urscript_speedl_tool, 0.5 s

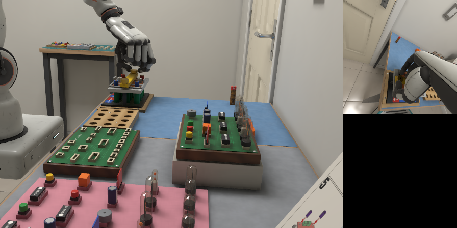R -121 251 1235, 0 100 -1, 90 0 -44, 13, tips 24 42 155, 25 91 156, 9 62 105, -14 57 94, -30 56 84. Base. Camera 338, 1 31 95, 100 -4 0

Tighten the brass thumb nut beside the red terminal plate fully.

speedl(in_tool([0.000, -0.001, 0.000, 0.00, 0.00, -0.20]), a=5)
rq_move(236)
set_thumb([-0.001, 0.004, 0.000])
set_index([0.000, -0.007, 0.000])
set_middle([0.000, 0.000, 0.000])
set_ring([0.000, 0.000, 0.000])
set_little([0.000, 0.000, 0.000])
set_base([0.000, 0.000, 0.000])
